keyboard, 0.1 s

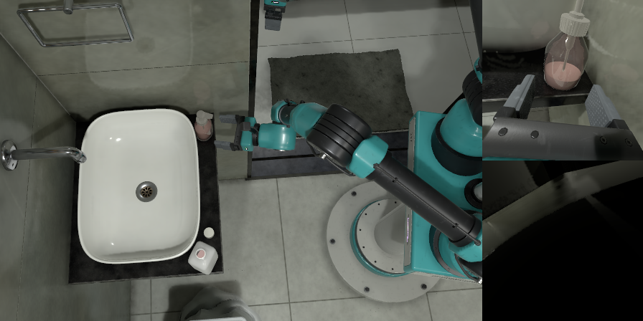R 82 981 755, 0 100 0, 15 0 99, 94. L -69 1301 548, -97 16 16, 16 0 99, 75. Camera 2077, -1 94 33, 100 1 0

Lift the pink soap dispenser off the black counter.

L> a10 f1 w2
